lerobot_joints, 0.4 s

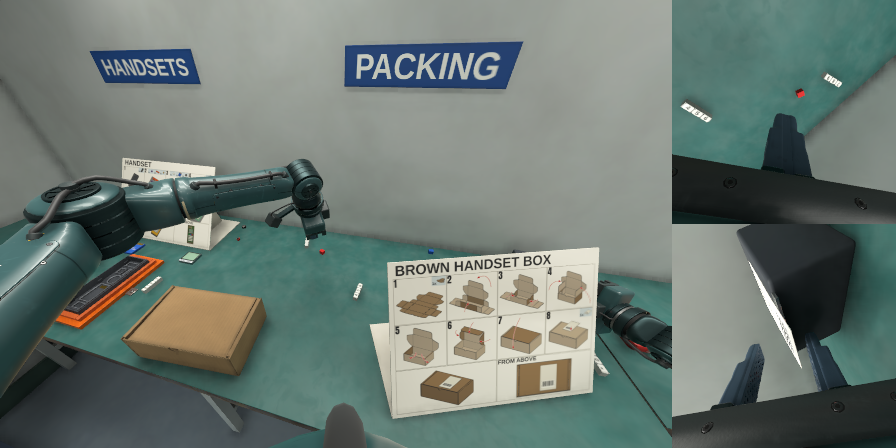R joints 34 77 -68 65 -143 -33 144, 535 -565 86, 95 21 -24, -27 10 -96, 44. L joints 92 21 -95 79 73 -75 -9, 601 78 181, 38 0 -92, 87 34 36, 0. Torso joints 363. Base. Camera 117 3 549, 82 2 -57, 3 -100 0
{"right_j1.pos": 33.8, "right_j2.pos": 76.7, "right_j3.pos": -68.4, "right_j4.pos": 65.4, "right_j5.pos": -143.0, "right_j6.pos": -32.7, "right_j7.pos": 143.9, "right_grip.pos": 40, "left_j1.pos": 92.3, "left_j2.pos": 20.9, "left_j3.pos": -94.5, "left_j4.pos": 79.1, "left_j5.pos": 73.3, "left_j6.pos": -75.4, "left_j7.pos": -9.2, "left_grip.pos": 0, "t1.pos": 363.3, "forward.pos": 0.0, "left.pos": 0.0, "turn_left.pos": 0.0}

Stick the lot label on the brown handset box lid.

{"right_j1.pos": 33.7, "right_j2.pos": 76.8, "right_j3.pos": -68.3, "right_j4.pos": 65.4, "right_j5.pos": -142.9, "right_j6.pos": -32.7, "right_j7.pos": 143.9, "right_grip.pos": 0, "left_j1.pos": 92.3, "left_j2.pos": 20.9, "left_j3.pos": -94.5, "left_j4.pos": 79.1, "left_j5.pos": 73.3, "left_j6.pos": -75.4, "left_j7.pos": -9.2, "left_grip.pos": 0, "t1.pos": 363.3, "forward.pos": 0.0, "left.pos": 0.1, "turn_left.pos": 0.0}
